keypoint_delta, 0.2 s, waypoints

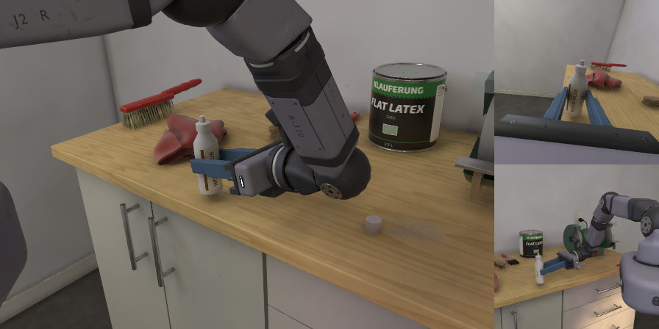R -78 313 699, -69 22 69, 71 0 71, 43. Camera 389, -2 42 91, 100 5 0

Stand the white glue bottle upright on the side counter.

R496513496502490506495489498
